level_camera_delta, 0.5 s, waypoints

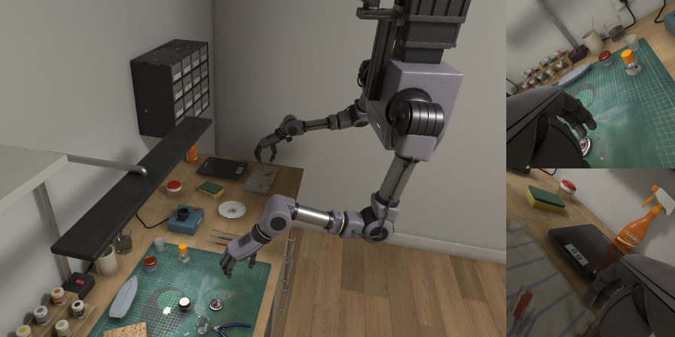R 94 912 1625, -5 100 -2, -100 -5 -4, 40, tips 15 19 124, 23 74 126, 5 75 125, -13 75 122, -34 76 110. L -12 857 844, 0 100 0, 99 0 15, 55, tips 15 -11 124, 24 -82 125, 5 -82 126, -14 -82 122, -36 -83 109. Base. Camera 960, 2 51 86, 100 -4 0

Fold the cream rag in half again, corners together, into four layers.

R502500490503435500501t500500500i500500500m500500500r500500500l500499500 L500500500t500499500i500501500m500500500r500501500l500500500 B500500500
